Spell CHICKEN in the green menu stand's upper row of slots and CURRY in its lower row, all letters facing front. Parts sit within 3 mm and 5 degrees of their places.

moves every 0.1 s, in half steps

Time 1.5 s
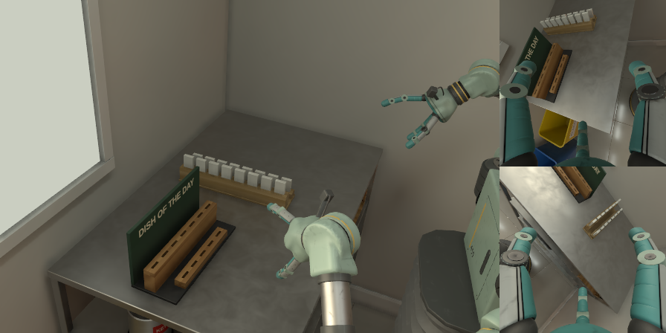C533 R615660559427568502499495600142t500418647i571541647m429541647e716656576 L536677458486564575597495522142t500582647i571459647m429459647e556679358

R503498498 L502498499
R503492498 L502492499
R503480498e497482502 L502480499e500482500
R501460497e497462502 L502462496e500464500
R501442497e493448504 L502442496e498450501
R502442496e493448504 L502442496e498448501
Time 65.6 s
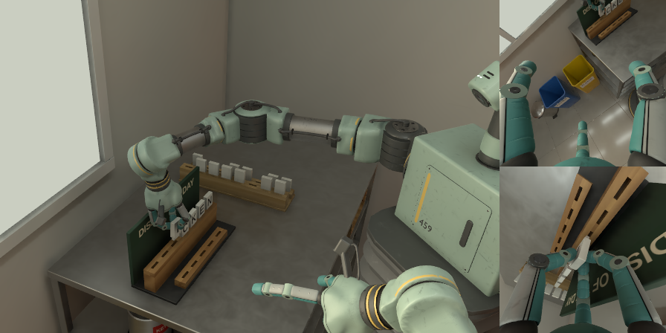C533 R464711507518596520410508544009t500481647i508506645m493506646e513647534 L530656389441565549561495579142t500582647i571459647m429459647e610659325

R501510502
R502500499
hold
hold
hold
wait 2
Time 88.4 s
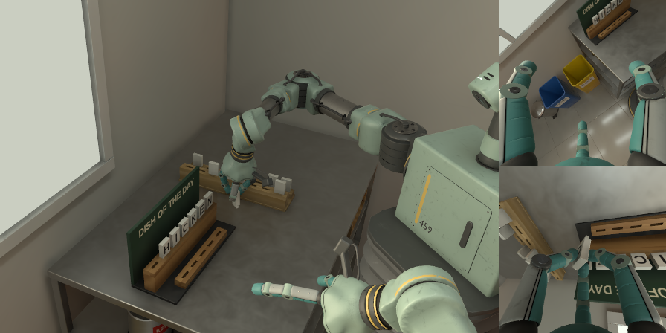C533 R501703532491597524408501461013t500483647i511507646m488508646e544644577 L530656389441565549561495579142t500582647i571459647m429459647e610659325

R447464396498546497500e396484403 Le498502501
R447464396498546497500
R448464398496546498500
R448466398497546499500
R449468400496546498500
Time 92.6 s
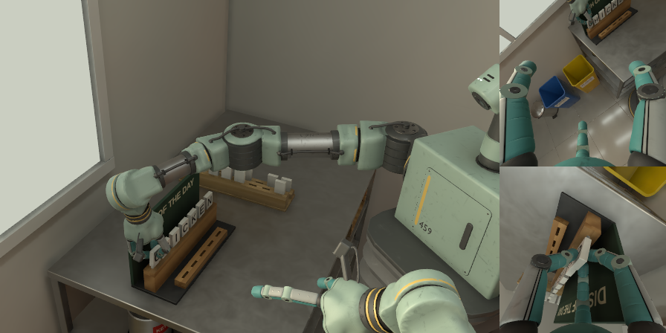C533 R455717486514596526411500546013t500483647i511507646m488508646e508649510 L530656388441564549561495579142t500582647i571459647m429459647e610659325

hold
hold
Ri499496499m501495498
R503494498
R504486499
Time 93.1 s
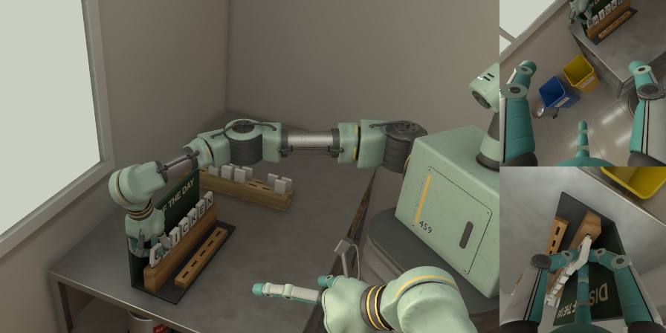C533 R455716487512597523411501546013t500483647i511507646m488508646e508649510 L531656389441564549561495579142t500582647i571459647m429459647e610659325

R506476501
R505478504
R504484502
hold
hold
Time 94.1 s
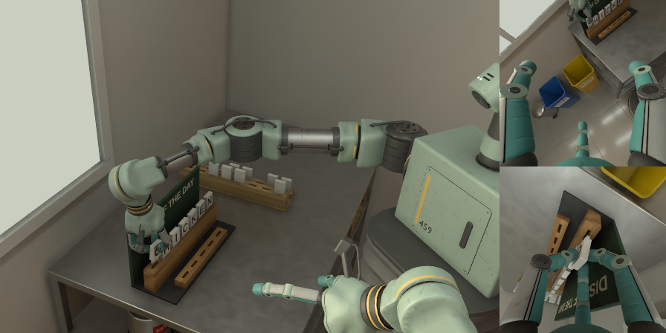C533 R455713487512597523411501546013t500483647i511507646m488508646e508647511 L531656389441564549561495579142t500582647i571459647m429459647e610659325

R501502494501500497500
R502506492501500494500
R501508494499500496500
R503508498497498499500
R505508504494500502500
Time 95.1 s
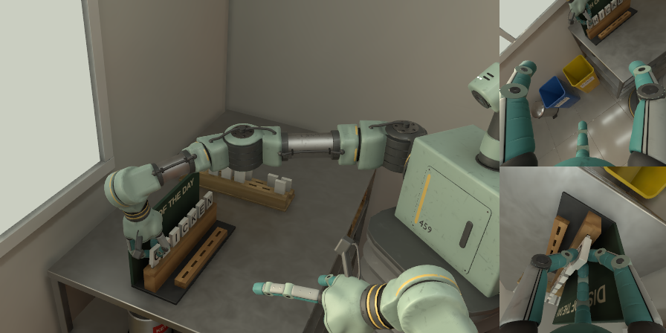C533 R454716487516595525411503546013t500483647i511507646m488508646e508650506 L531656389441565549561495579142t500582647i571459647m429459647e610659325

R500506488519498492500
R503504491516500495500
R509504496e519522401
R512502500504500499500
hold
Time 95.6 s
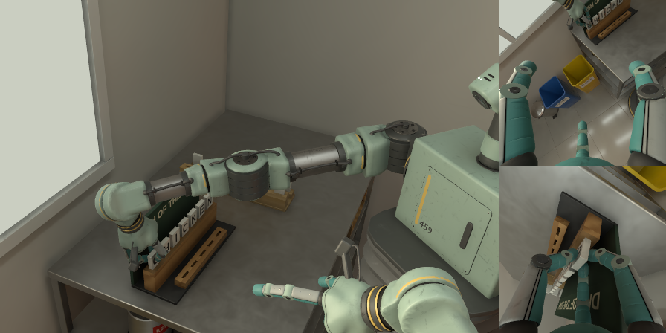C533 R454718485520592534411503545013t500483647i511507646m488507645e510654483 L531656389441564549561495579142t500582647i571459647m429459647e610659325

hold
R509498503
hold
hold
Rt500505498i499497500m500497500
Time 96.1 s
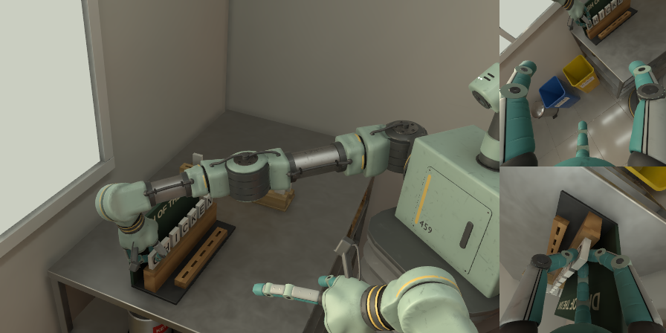C533 R454718485520592534411502545013t500483647i511507646m488508646e511654483 L531656389441564549561495579142t500582647i571459647m429459647e610659325

R511496502t500501499i500499500m500499500e505502482
Rt500499500i501500500m499500500
R510490501t500498500i503501500m498501500
R508476502t500497500i504502500m497502500e497492509
R510462501t500496500i506503500m496502500e485486539
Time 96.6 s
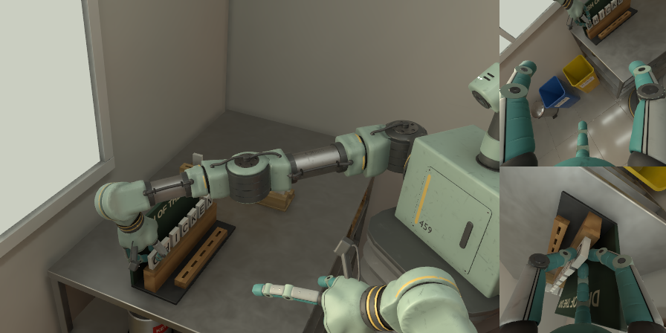C533 R453716484520592534411502545019t500480647i514509646m486509646e511653480 L531656389441564549561495579142t500582647i571459647m429459647e610659325

R516454506499496498500i505503500m496502500e481490581
R520452513500490500500t500498499i504502500e483498599
R524452518498484501500m497501501e487498590
R521452515498482501500i502501501m497501501e492488565
R525450524498476501500t500498500i503501501m497502501
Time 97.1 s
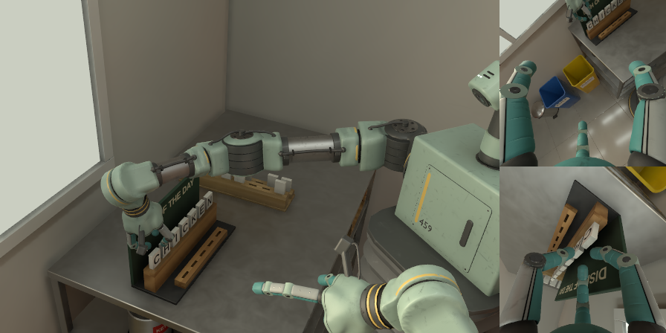C533 R456706487516592535407502537028t500477646i519511646m481511647e508651501 L531655389441564549561495579142t500582647i571459647m429459647e610658325

R533452543500468500500
R540454565500460500500e506470615
R541462578500456500500e515468619
R543476589499454498500m499500500e526478621
R543482599499454498500e531492618
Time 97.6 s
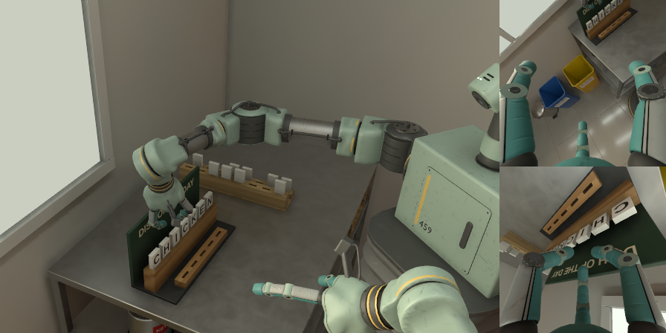C533 R464699502504592538400502506032t500476647i521512647m479512647e511645527 L531655389441564549561495579142t500582647i571459647m429459647e610659325

R543488606499454498500e544508622 Le495506503
R544494615500454500500
R543488618500454500500
R544490619500456500500
R544492619499456498500
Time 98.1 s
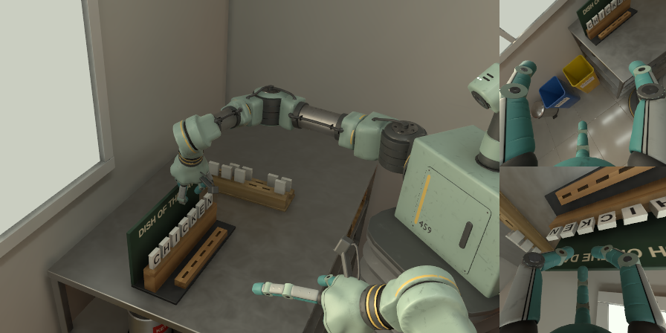C533 R472698525492593537403502474032t500476647i521512647m479512647e524647556 L530656389441564549561495579142t500582647i571459647m429459647e610659325

R544492619499454498500
R544492619500454500500
R544490619500454500500
R544490619500454500500
R544490619498452501500
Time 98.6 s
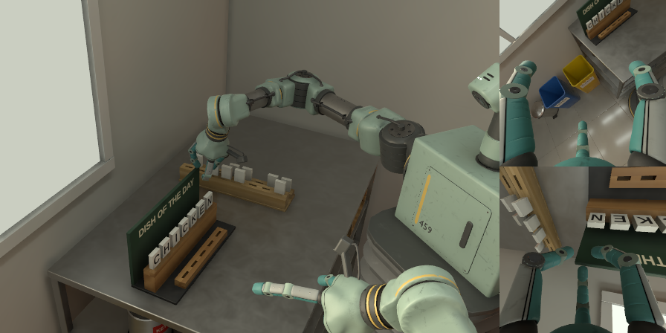C533 R482697554479593530420502440032t500476647i521512647m479512647e547644579 L531656389441564549561495579142t500582647i571459647m429459647e610659325

R543492618498452501500
R542492616500452500500
R539498608500452500500
R537506600500452500500
R533518591498456501500
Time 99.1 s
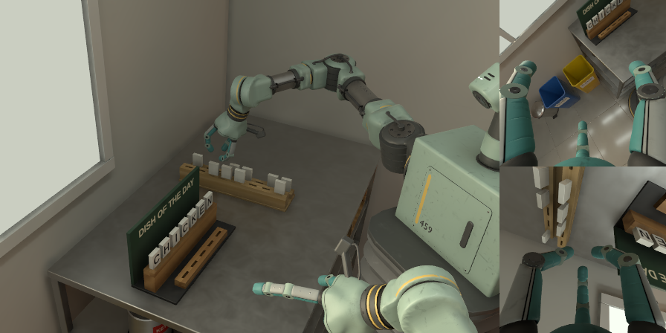C533 R491697578469593520447501415032t500476647i521512647m479512647e573635591 L531656389441564549561495579142t500582647i571459647m429459647e610659325

R530530583498460501500
R528550572500470500500
R523572561500482500500
R517576541
R510564522
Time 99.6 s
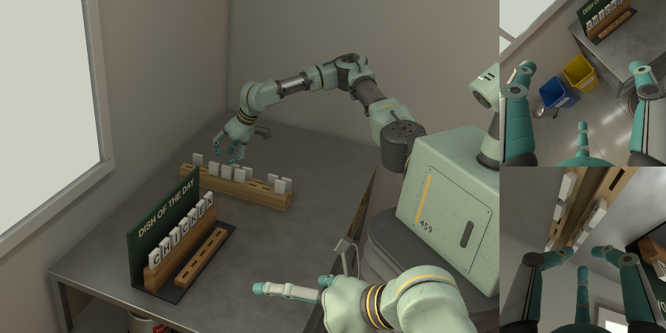C533 R495711592467593514462500408032t500476647i521512647m479512647e582635593 L531656389441564549561495579142t500582647i571459647m429459647e610659325

R506538506
R504518499
hold
hold
hold
R503498501
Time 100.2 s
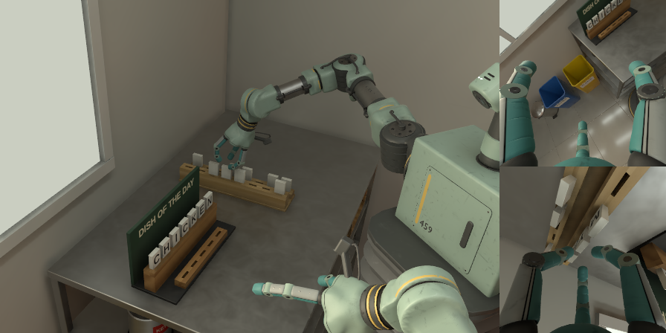C533 R496715593466593514462500408032t500476647i521512647m479512647e582636593 L531656389441564549561495579142t500582647i571459647m429459647e610659325

hold
hold
R502504499
R502516499501500502500t500501500i499499500m501499500
R502530499t500505500i495497500m505497500
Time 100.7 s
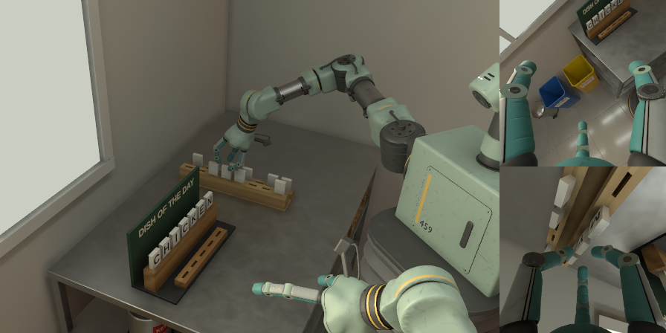C533 R496716593466593514462500408032t500476647i521512647m479512647e581636593 L531656389441564549561495579142t500582647i571459647m429459647e610659325

R502536499
R503532501t500505500i495497500m505497500e484516498
R503524501t500505500i495497500m505497500
R502514499t500505500i495497500m505497500
R503508498t500501500i495497500m505497500
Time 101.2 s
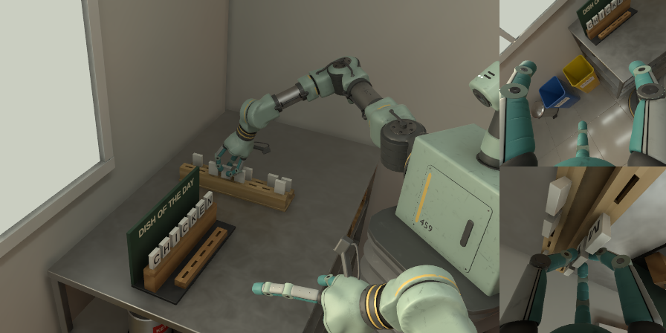C533 R495723593466593514462500408016t500483647i513508647m486508647e579638593 L531656389441564549561495579142t500582647i571459647m429459647e610659325

Rt500499499i500500499m506497499
Rt500499499m506496499
Rm504497499
Rt500505499i494496498m503497498
Rt500508498i491495497m505496496
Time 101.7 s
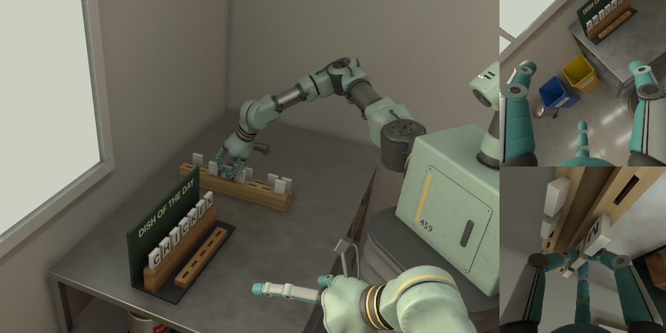C533 R495724593466593514462500408012t500482647i511507646m491506647e579638593 L530656389441565549561495579142t500582647i571459647m429459647e610659325

Rt500507498m504496497
Ri496496498
Rt500505498i499496499m503495497
R501496497
hold
hold
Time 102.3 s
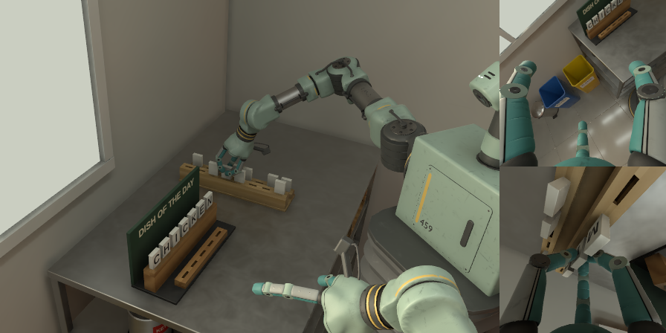C533 R495724593466593514462500408010t500482647i508506646m492506646e579638593 L531656389441564549561495579142t500582647i571459647m429459647e610659325

Ri496496498m504496498
hold
hold
R503494498
R503488498
R503478498
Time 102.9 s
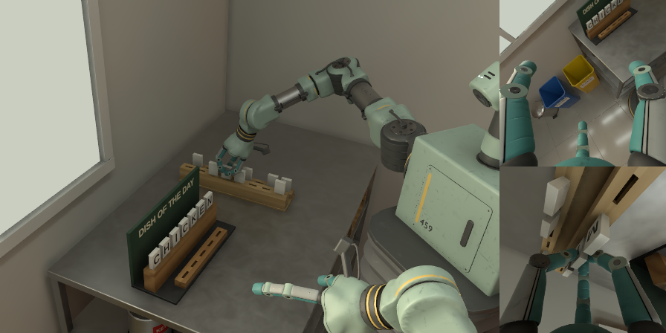C533 R495723593466593514462500408009t500482647i508506646m492506646e579638593 L531656389441565549561495579142t500582647i571459647m429459647e610659325

R502464499500504500500
R502440499499516498500
R501418497497528499500
R498404494497538499500
R495400489498542497500
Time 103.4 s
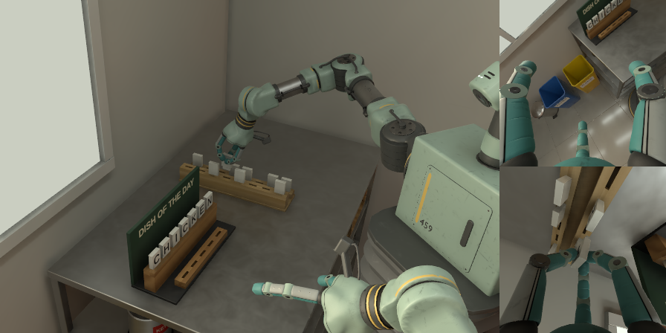C533 R495710592469593518449499414009t500482647i508506646m492506646e580635593 L531656389441564549561495579142t500582647i571459647m429459647e610659325

R486406483498546497500e468496492
R479416475498546497500
R471424466498546497500
R464432459498546497500
R452446445498548497500
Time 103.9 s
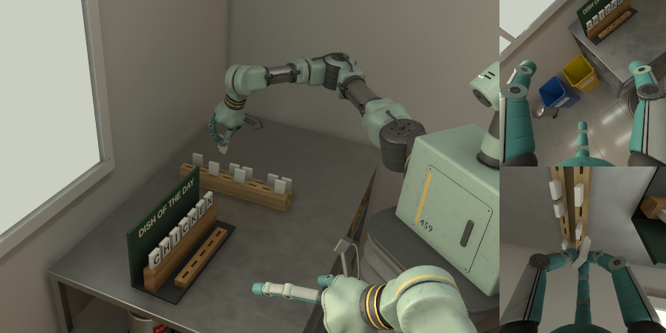C533 R490692587479595525423500436009t500482647i508506646m492506646e570634590 L530656389441565549561495579142t500582647i571459647m429459647e610659325

R444458436498548497500
R438474426498548497500
R436484420499546498500m503495497
R445490416499546498500
R459492415499546498500
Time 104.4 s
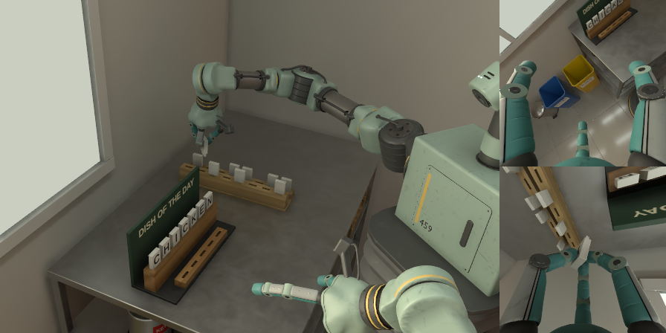C533 R476687571491596528405501468009t500482647i508506646m492506646e546643579 L530656389441565549561495579142t500582647i571459647m429459647e610659325

R480492415499548498500m504496497
R499492415499548498500
R521490415499548498500
R536492417497546499500
R555494419496546498500e486468485 Le497504502
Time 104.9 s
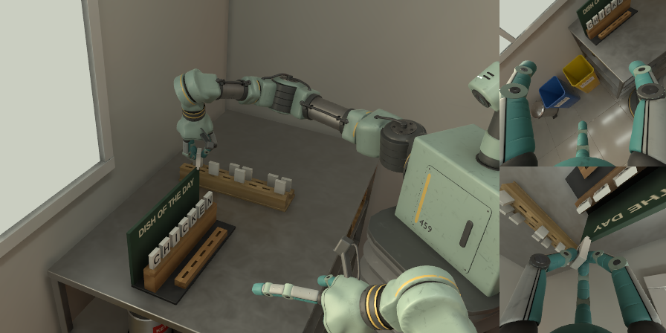C533 R476686552503596528400502503009t500482647i508506646m493506645e535644569 L530656389441565549561495579142t500582647i571459647m429459647e610659325

R566500421496548498500e494462494 Le497506502
R570510428496548498500
R566526436498546497500
R557550444498540497500
R545574452498530497500
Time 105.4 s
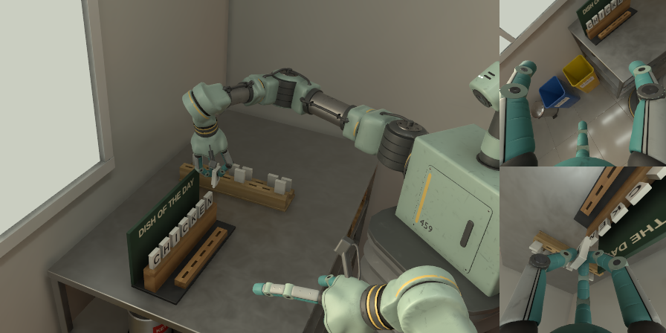C533 R489690536513596523407504537009t500482647i508506646m493506645e534640569 L531656389441564549561495579142t500582647i571459647m429459647e610660325

R532600465497518499500
R519616478497508499500
R508620490i497496497m503497498
R499614498
R497588502
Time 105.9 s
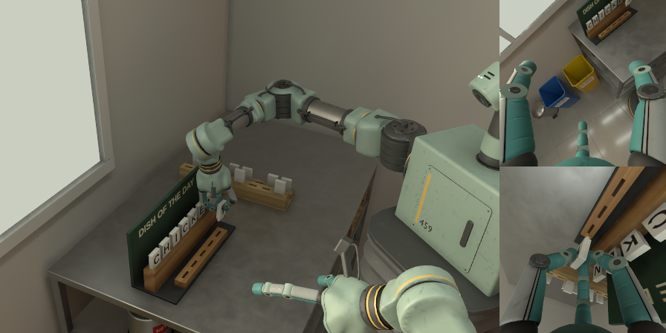C533 R493715531516596521411506544009t500482647i508506645m493506645e533648567 L530656389441565549561495579142t500582647i571459647m429459647e609660325

R498560501
R500528500
R502510499
hold
R504498499
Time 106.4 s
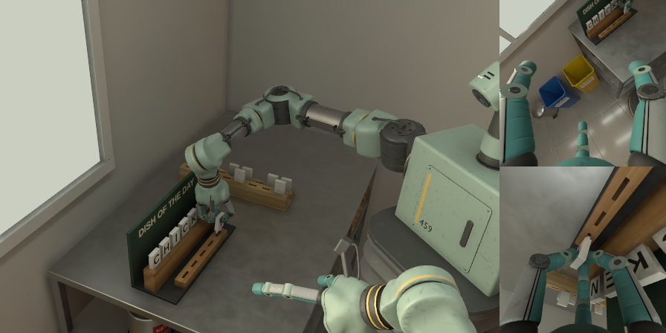C533 R492724532516596521410505544009t500482647i508506645m493506645e533651566 L531656389441564549561495579142t500582647i571459647m429459647e610659325

hold
hold
R502496499
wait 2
R502498499
R500502500499500496500
R498508501498500494500
R497510502497500495500
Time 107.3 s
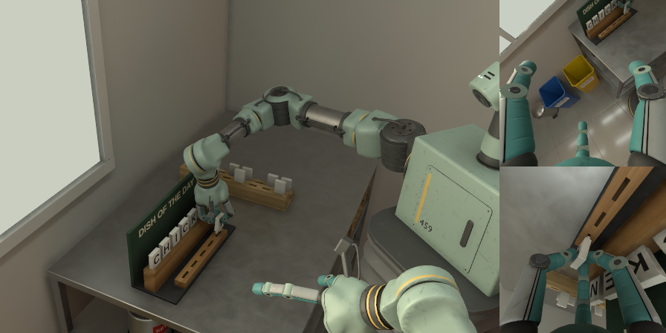C533 R492725532518596520411507544009t500482647i508506645m493506645e532651566 L531656389441564549561495579142t500582647i571459647m429459647e610660325

R499510503496498501500
R503508505495498503500
R507504507
R506502506500500500500
R503502501508500497500
